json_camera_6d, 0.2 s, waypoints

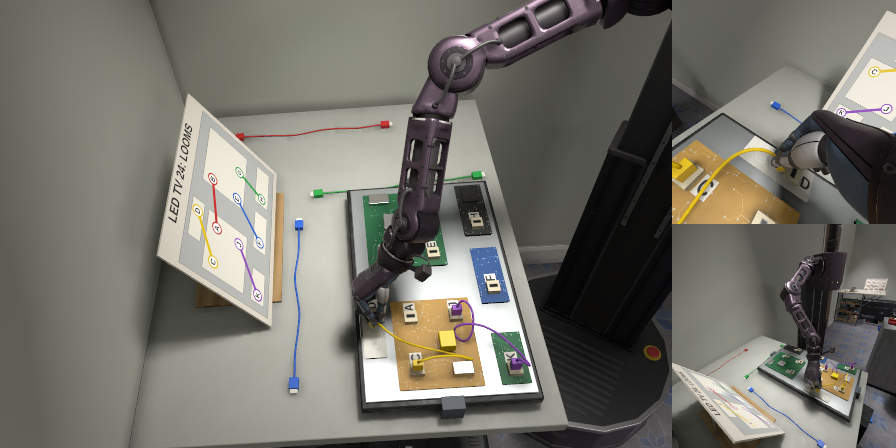R 75 173 1072, 20 83 52, -98 21 5, 0, tips 13 34 106, 15 46 106, 4 42 102, -9 36 47, -18 35 43. Base. Camera 1040, -6 -62 -78
{"arm": {"position": [0.075, 0.173, 1.072], "rotation": [0.067, 0.514, -0.855, -0.977, 0.207, 0.048], "gripper": 0.000, "thumb": [0.013, 0.034, 0.106], "index": [0.015, 0.046, 0.106], "middle": [0.004, 0.042, 0.102], "ring": [-0.009, 0.036, 0.047], "little": [-0.018, 0.035, 0.043]}, "base": [0.000, 0.000, 0.000]}

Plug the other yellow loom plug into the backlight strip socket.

{"arm": {"position": [0.073, 0.165, 1.074], "rotation": [0.067, 0.514, -0.855, -0.977, 0.208, 0.048], "gripper": 0.000, "thumb": [0.014, 0.048, 0.102], "index": [0.016, 0.031, 0.101], "middle": [0.004, 0.042, 0.102], "ring": [-0.009, 0.036, 0.047], "little": [-0.018, 0.034, 0.043]}, "base": [0.000, 0.000, 0.000]}
